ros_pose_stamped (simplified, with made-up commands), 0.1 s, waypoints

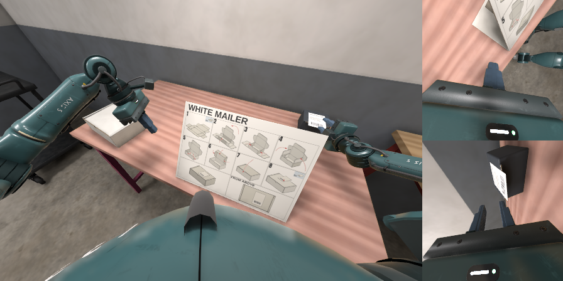R 542 -510 128, 95 -19 -24, -22 12 -97, 30. L 481 180 190, -3 -34 -94, -100 9 0, 0. Base. Head -3 47. Camera 109 -4 522, 68 -4 -73, -5 -100 0
right_pose: {position: {x: 0.5421, y: -0.5097, z: 0.1276}, orientation: {x: -0.477, y: 0.627, z: -0.462, w: 0.409}}
right_gripper: {position: 0.0300}
left_pose: {position: {x: 0.4809, y: 0.1799, z: 0.1904}, orientation: {x: 0.665, y: -0.726, z: 0.119, w: 0.129}}
left_gripper: {position: 0.0000}
base: {forward: 0.0000, left: 0.0000, turn_left: 0.000}
head: {pan: -0.052, tilt: 0.822}

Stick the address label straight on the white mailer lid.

right_pose: {position: {x: 0.5335, y: -0.5154, z: 0.1192}, orientation: {x: -0.469, y: 0.637, z: -0.465, w: 0.397}}
left_pose: {position: {x: 0.4812, y: 0.1801, z: 0.1902}, orientation: {x: 0.665, y: -0.725, z: 0.120, w: 0.130}}
left_gripper: {position: 0.0038}
head: {pan: -0.034, tilt: 0.821}
